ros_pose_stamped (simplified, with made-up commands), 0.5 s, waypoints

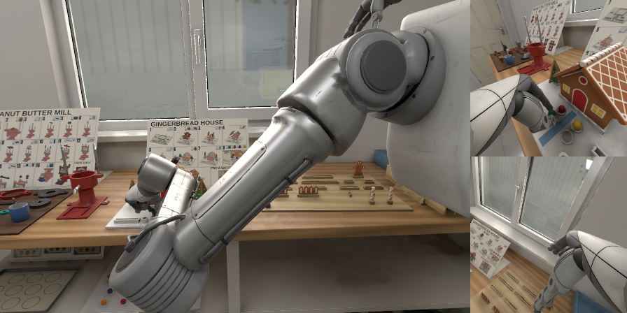R 539 -53 1395, 17 28 -94, 98 4 19, 104, tips 9 -10 133, 25 112 135, 7 113 135, -11 113 131. L 513 613 890, 42 -22 -88, -49 -87 -1, 4, tips 16 -36 134, 17 -63 135, 7 -49 68, -11 -46 60. Base. Camera -309 477 1281, 95 -15 -27, -16 -99 -2
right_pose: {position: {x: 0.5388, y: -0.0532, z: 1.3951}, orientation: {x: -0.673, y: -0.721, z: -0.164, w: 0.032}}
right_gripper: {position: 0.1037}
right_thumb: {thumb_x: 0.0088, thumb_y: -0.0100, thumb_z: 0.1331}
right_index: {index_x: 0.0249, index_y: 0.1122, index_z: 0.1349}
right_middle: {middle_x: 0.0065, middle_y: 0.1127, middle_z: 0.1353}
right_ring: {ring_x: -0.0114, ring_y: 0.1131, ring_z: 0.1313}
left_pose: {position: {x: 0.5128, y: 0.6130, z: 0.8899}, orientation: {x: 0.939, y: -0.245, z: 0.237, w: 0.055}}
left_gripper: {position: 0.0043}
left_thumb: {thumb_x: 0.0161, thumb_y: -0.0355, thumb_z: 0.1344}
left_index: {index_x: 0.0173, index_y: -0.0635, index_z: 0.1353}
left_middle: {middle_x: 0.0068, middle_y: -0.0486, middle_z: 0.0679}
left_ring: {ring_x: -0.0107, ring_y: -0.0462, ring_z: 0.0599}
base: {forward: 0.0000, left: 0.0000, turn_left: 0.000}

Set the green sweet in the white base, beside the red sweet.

right_pose: {position: {x: 0.5388, y: -0.0534, z: 1.3952}, orientation: {x: -0.673, y: -0.721, z: -0.164, w: 0.032}}
left_pose: {position: {x: 0.5125, y: 0.6128, z: 0.8814}, orientation: {x: 0.940, y: -0.245, z: 0.230, w: 0.055}}
left_gripper: {position: 0.0000}
left_thumb: {thumb_x: 0.0170, thumb_y: -0.0482, thumb_z: 0.1303}
left_index: {index_x: 0.0190, index_y: -0.0521, index_z: 0.1314}
left_middle: {middle_x: 0.0067, middle_y: -0.0486, middle_z: 0.0678}
left_ring: {ring_x: -0.0107, ring_y: -0.0454, ring_z: 0.0605}
base: {forward: 0.0001, left: -0.0002, turn_left: 0.000}
